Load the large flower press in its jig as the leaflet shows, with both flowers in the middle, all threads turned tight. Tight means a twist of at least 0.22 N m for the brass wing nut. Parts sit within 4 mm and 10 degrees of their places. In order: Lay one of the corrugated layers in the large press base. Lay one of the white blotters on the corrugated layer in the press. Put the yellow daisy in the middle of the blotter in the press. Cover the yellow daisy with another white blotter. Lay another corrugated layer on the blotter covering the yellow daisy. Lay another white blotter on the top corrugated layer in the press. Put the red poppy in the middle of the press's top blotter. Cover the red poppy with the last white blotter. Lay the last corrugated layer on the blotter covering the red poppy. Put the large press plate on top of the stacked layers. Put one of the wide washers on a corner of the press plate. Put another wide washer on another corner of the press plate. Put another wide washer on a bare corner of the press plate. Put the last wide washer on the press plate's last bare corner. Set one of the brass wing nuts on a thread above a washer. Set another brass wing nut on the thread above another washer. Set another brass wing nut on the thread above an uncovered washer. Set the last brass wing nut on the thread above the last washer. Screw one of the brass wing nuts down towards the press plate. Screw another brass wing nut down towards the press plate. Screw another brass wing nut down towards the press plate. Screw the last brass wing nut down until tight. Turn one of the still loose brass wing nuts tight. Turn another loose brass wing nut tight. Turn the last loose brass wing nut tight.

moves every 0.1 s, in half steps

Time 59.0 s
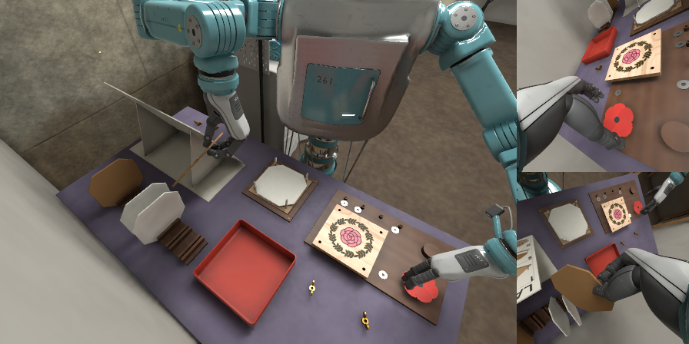C550 R473590342438578504572559464000t515538624i521553626m504553625e443548401 L592648293500600500599500515089t515505624i521401625m504401625e646604357

R593548541508512504500e531506460
R593548541508512504500e538504456
R593548541508514506500
R593548539508514506500
R593548539506512506500
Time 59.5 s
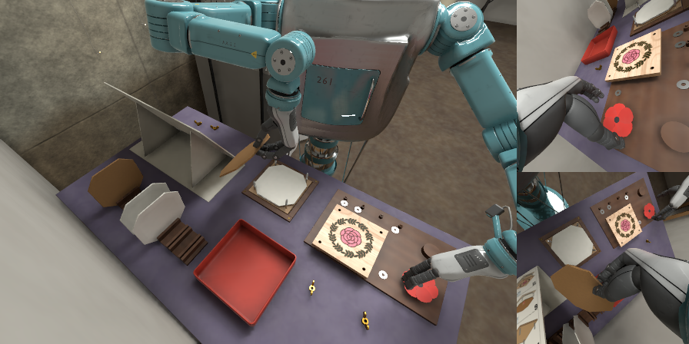C550 R500604355434573518563567461000t515538624i521553626m504553625e454549389 L592649293500600500599500515089t515505624i521401625m504401625e646604357

R593550539506512506500
R586556537508512504500
R573562531505510503500
R545562521503506501500e541524476
R520554510e521524487
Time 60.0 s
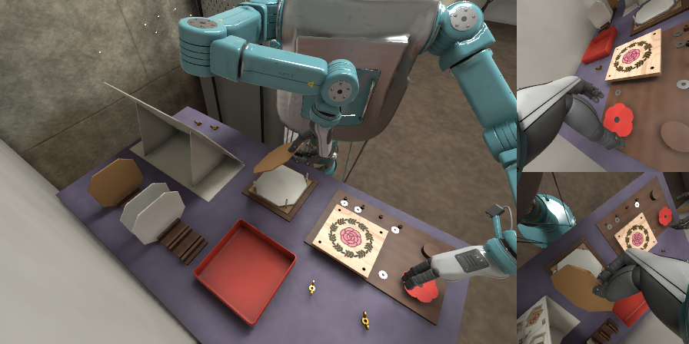C550 R520619364433568528556572459000t515538624i521553626m504553625e470555378 L592648293500600500599500515089t515505624i521401625m504401625e646604358

R505532503500502500500
R500512500
hold
hold
hold
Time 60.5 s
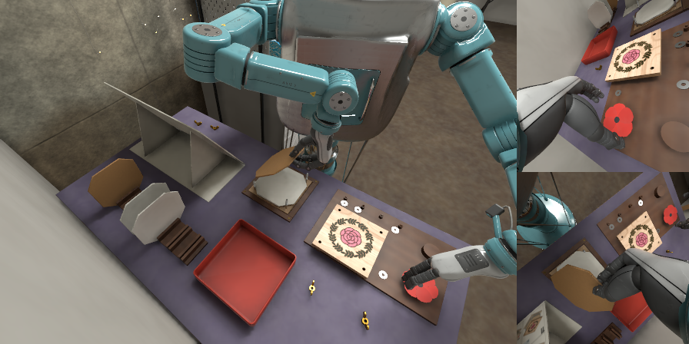C550 R521623364433568528555572458000t515538624i521553626m504553625e471558377 L592648293500600500599500515089t515505624i521401625m504401625e646604357

Rt500508497m500497499
hold
hold
R501528497503500497500
R501554497505500496500
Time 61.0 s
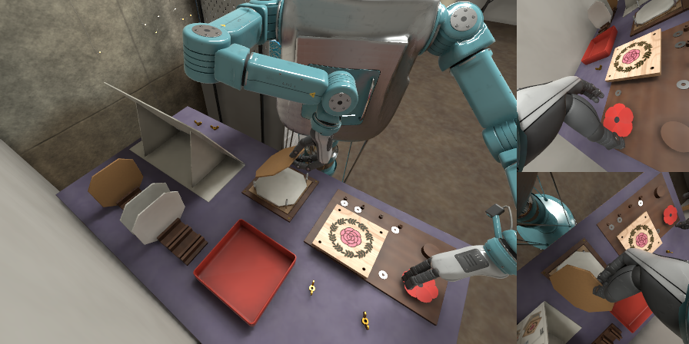C550 R521625364433569529556572459000t515538624i521552626m504553626e471559377 L592648293500600500599500515089t515505624i521401625m504401625e646604357

R501564497505498496500
R503558497
R509546495
R514534491
R513526489
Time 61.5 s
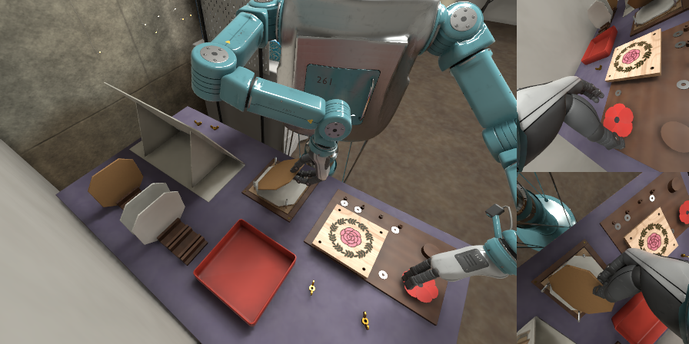C550 R523639363434569530558572461000t515538624i521552626m504553626e474568375 L592648293500600500599500515089t515505624i521401625m504401625e646604357

R510524492
R507528496
R505532496e512516498
R503532497e510514499
R503530497e508514498
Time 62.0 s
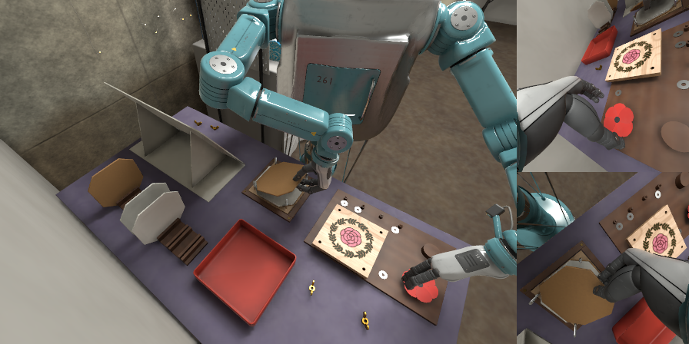C550 R525647361434569530558572461000t515538624i521553626m504554626e477572375 L592648293500600500599500515089t515505624i521401625m504401625e646604358

R503530497e508516498
R503530497
R506526498
R504524499
R501516497
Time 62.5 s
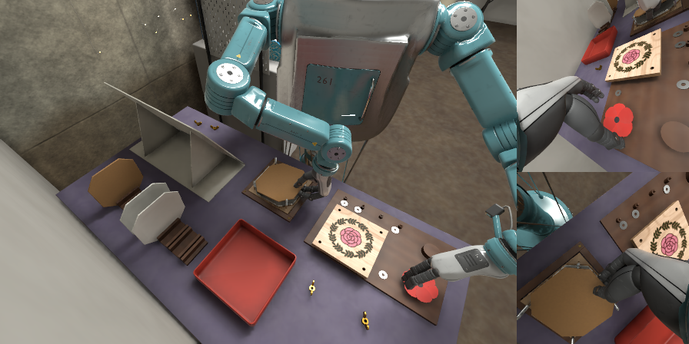C550 R526654361434569530557572461001t514538624i521554626m504554626e480577374 L592648293500600500599500515089t515505624i521401625m504401625e646604357

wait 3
Rt502508498i499491496m500495497
hold
hold
Rt501504499i500496499m500497499
Rt500500499i500500501m501500500
Rt500499500i500501500m500501500
Rt500498500i500501499m500502499
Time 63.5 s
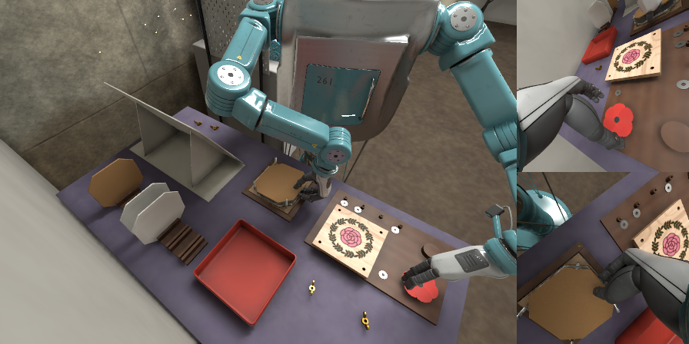C550 R526655360434569530557572461004t514537624i521556627m504556627e480577374 L592648293500600500599500515089t515505624i521401625m504401625e646604357

Rt500498500i500501499m500502499
Rt500497500i500503500m500503500
Rt501492501i500508500m500509500
Rt501493501i500507500m500507500
Rt501497500i500504499m500504499
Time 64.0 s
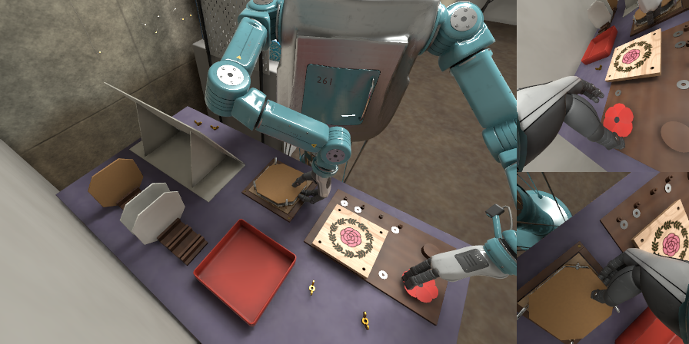C550 R526655360434569530558572461019t515529625i521562626m504564626e479577374 L592648293500600500599500515089t515505624i521401625m504401625e646604357

Rt500501500m500500499
hold
Rt500501500
R505500496
R514500491
R521494487
